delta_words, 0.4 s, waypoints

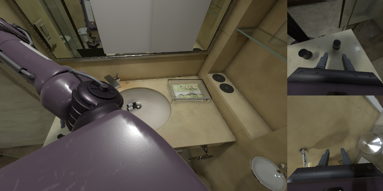R 347 608 -156, 80 57 18, -49 79 -36, 36. L -440 600 234, -20 76 -61, -95 0 31, 45. Base. Head 57 52. Camera 1495, 0 79 61, 100 0 0

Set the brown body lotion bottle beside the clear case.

R right 0 tipaway 0 L right 45 up 34 near 1 cw 10 B500500500
